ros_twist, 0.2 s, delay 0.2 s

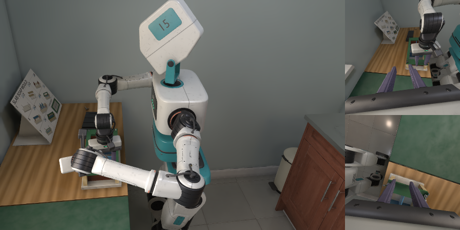R 358 139 109, -1 0 -100, 98 19 -1, 48. L 444 284 286, 20 -74 -64, -97 -26 0, 44. Base. Camera 291 1126 1004, -17 -84 -52, -98 16 7

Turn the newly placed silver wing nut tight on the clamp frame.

right_twist: {linear: {x: -0.010, y: -0.056, z: 0.001}, angular: {x: 0.01, y: 0.00, z: 0.38}}
right_gripper: {position: 0.048}
left_twist: {linear: {x: 0.000, y: 0.000, z: 0.000}, angular: {x: 0.00, y: 0.00, z: 0.00}}
left_gripper: {position: 0.044}
cmd_vel: {linear: {x: 0.000, y: 0.000}, angular: {z: 0.00}}
